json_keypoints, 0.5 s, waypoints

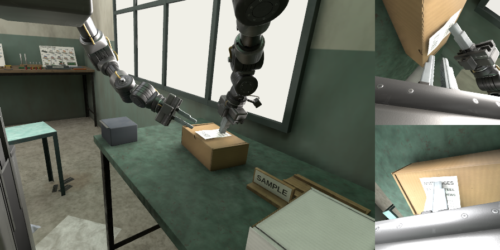R 576 57 94, 1 38 -93, 0 -93 -38, 0. L 457 86 121, 67 -64 -38, 50 0 87, 13. Base. Camera 95 -570 372, 44 84 -33, 89 -45 6
{"right": {"points": [575.4, 11.7, 205.1, 576.4, 66.5, 97.9, 576.3, 48.0, 90.3]}, "left": {"points": [377.3, 162.4, 167.3, 465.4, 85.4, 135.8, 448.9, 85.6, 107.0]}, "base": [0.0, 0.0, 0.000]}

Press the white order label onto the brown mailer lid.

{"right": {"points": [540.8, 12.2, 213.6, 541.7, 66.5, 106.2, 541.4, 47.8, 98.6]}, "left": {"points": [301.0, 163.9, 223.3, 387.8, 85.6, 191.5, 371.2, 85.9, 162.8]}, "base": [0.0, 0.0, 0.001]}
